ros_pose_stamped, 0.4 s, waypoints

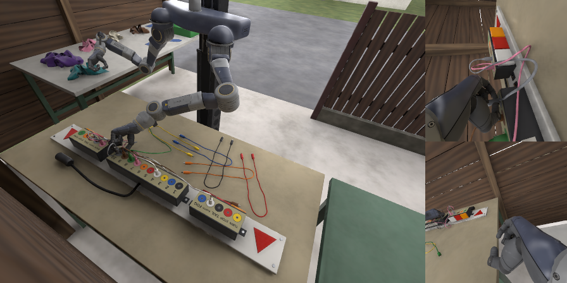R 400 -429 922, 7 82 -57, 100 -9 0, 11, tips 18 28 107, 18 66 108, 6 44 74, -9 40 66, -21 39 59. L 674 177 859, 70 35 -62, -52 85 -10, 0, tips 14 -36 106, 18 -58 110, 6 -45 63, -10 -43 56, -22 -42 51. Base. Camera 861 804 1482, -57 -43 -70, -65 76 6
right_pose: {position: {x: 0.3996, y: -0.4294, z: 0.9217}, orientation: {x: -0.654, y: -0.598, z: -0.342, w: 0.312}}
right_gripper: {position: 0.0112}
right_thumb: {thumb_x: 0.0178, thumb_y: 0.0283, thumb_z: 0.1067}
right_index: {index_x: 0.0177, index_y: 0.0655, index_z: 0.1075}
right_middle: {middle_x: 0.0064, middle_y: 0.0436, middle_z: 0.0744}
right_ring: {ring_x: -0.0095, ring_y: 0.0399, ring_z: 0.0658}
right_little: {little_x: -0.0214, little_y: 0.0395, little_z: 0.0594}
left_pose: {position: {x: 0.6740, y: 0.1771, z: 0.8591}, orientation: {x: -0.265, y: 0.859, z: 0.073, w: 0.432}}
left_gripper: {position: 0.0001}
left_thumb: {thumb_x: 0.0143, thumb_y: -0.0363, thumb_z: 0.1060}
left_index: {index_x: 0.0185, index_y: -0.0575, index_z: 0.1100}
left_middle: {middle_x: 0.0063, middle_y: -0.0452, middle_z: 0.0625}
left_ring: {ring_x: -0.0099, ring_y: -0.0429, ring_z: 0.0561}
left_little: {little_x: -0.0218, little_y: -0.0422, little_z: 0.0513}
base: {forward: 0.0000, left: 0.0000, turn_left: 0.000}

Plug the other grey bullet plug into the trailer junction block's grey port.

right_pose: {position: {x: 0.3998, y: -0.4295, z: 0.9212}, orientation: {x: -0.654, y: -0.600, z: -0.339, w: 0.312}}
right_gripper: {position: 0.0117}
right_thumb: {thumb_x: 0.0177, thumb_y: 0.0278, thumb_z: 0.1066}
right_index: {index_x: 0.0177, index_y: 0.0657, index_z: 0.1076}
right_middle: {middle_x: 0.0057, middle_y: 0.0434, middle_z: 0.0741}
right_little: {little_x: -0.0212, little_y: 0.0394, little_z: 0.0591}
left_pose: {position: {x: 0.6741, y: 0.1758, z: 0.8580}, orientation: {x: -0.265, y: 0.859, z: 0.072, w: 0.431}}
left_gripper: {position: 0.0004}
left_thumb: {thumb_x: 0.0208, thumb_y: -0.0608, thumb_z: 0.0885}
left_index: {index_x: 0.0244, index_y: -0.0315, index_z: 0.0885}
left_middle: {middle_x: 0.0063, middle_y: -0.0445, middle_z: 0.0632}
left_ring: {ring_x: -0.0099, ring_y: -0.0424, ring_z: 0.0569}
left_little: {little_x: -0.0211, little_y: -0.0417, little_z: 0.0518}
base: {forward: 0.0002, left: -0.0007, turn_left: 0.000}
